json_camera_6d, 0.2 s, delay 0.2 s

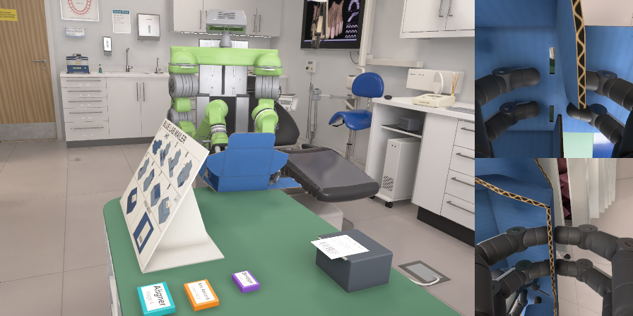R -56 52 1430, 10 96 -27, -23 29 93, 0, tips 18 -8 130, 18 6 130, -18 7 130, -18 -8 130. L 88 98 1402, -4 97 26, 97 -3 25, 24, tips 18 20 130, 18 -20 130, -18 -21 130, -18 21 130. Base. Camera 1216, 3 -96 -27
{"right": {"position": [-0.056, 0.052, 1.430], "rotation": [-0.969, 0.033, -0.246, -0.226, 0.288, 0.931], "gripper": 0.000, "thumb": [0.018, -0.008, 0.130], "index": [0.018, 0.006, 0.130], "middle": [-0.018, 0.007, 0.130], "ring": [-0.018, -0.008, 0.130]}, "left": {"position": [0.088, 0.098, 1.402], "rotation": [-0.254, -0.258, 0.932, 0.967, -0.031, 0.254], "gripper": 0.024, "thumb": [0.018, 0.020, 0.130], "index": [0.018, -0.020, 0.130], "middle": [-0.018, -0.021, 0.130], "ring": [-0.018, 0.021, 0.130]}, "base": [0.000, 0.000, 0.000]}

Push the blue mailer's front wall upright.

{"right": {"position": [-0.055, 0.052, 1.428], "rotation": [-0.969, 0.038, -0.244, -0.230, 0.225, 0.947], "gripper": 0.000, "thumb": [0.018, -0.003, 0.126], "index": [0.018, -0.003, 0.125], "middle": [-0.018, -0.004, 0.124], "ring": [-0.018, 0.002, 0.125]}, "left": {"position": [0.090, 0.097, 1.402], "rotation": [-0.253, -0.259, 0.932, 0.967, -0.032, 0.253], "gripper": 0.039, "thumb": [0.019, 0.026, 0.131], "index": [0.018, -0.028, 0.131], "middle": [-0.018, -0.027, 0.131], "ring": [-0.018, 0.027, 0.131]}, "base": [0.000, 0.000, 0.000]}
